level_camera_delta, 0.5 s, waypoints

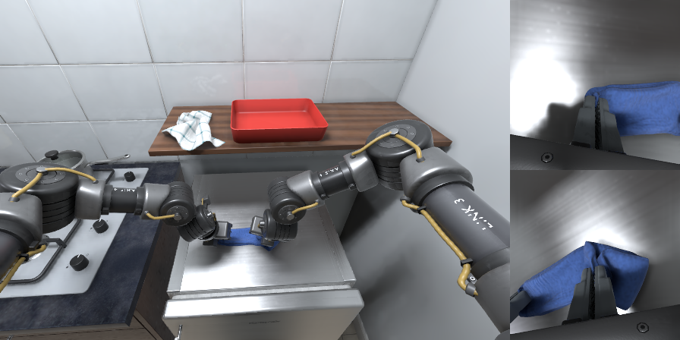R 30 613 433, -14 86 49, 96 23 -14, 3. L -110 636 442, 19 88 44, 98 -14 -15, 3. Base. Head -4 39. Camera 1504, 0 63 78, 100 0 0

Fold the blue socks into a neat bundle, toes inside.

R498509503500500501497 L500503500500500501497 B500500500
